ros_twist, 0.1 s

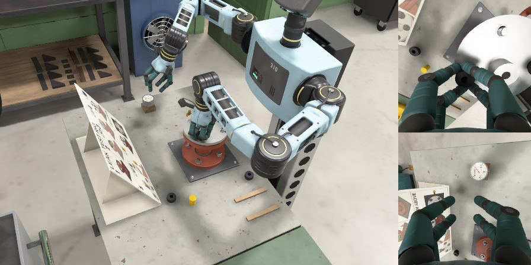R 419 -285 170, 37 -5 -93, -93 -5 -37, 31, tips 18 -23 131, 19 23 131, -19 24 131, -19 -24 131. L 369 27 171, 0 0 -100, -80 -60 0, 0, tips 23 3 129, 19 -14 132, -19 -1 127, -19 13 131. Base. Camera 817 791 1073, -35 -61 -71, -90 44 6

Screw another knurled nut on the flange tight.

right_twist: {linear: {x: 0.000, y: 0.000, z: 0.000}, angular: {x: 0.00, y: 0.00, z: 0.00}}
right_gripper: {position: 0.031}
right_thumb: {thumb_x: 0.000, thumb_y: 0.000, thumb_z: 0.000}
right_index: {index_x: 0.000, index_y: 0.000, index_z: 0.000}
right_middle: {middle_x: 0.000, middle_y: 0.000, middle_z: 0.000}
right_ring: {ring_x: 0.000, ring_y: 0.000, ring_z: 0.000}
left_twist: {linear: {x: 0.002, y: 0.002, z: 0.108}, angular: {x: 0.00, y: 0.00, z: 0.17}}
left_gripper: {position: 0.023}
left_thumb: {thumb_x: -0.003, thumb_y: 0.045, thumb_z: 0.002}
left_index: {index_x: 0.000, index_y: -0.046, index_z: 0.000}
left_middle: {middle_x: 0.000, middle_y: -0.045, middle_z: 0.002}
left_ring: {ring_x: 0.000, ring_y: 0.046, ring_z: 0.002}
cmd_vel: {linear: {x: 0.000, y: 0.000}, angular: {z: 0.00}}
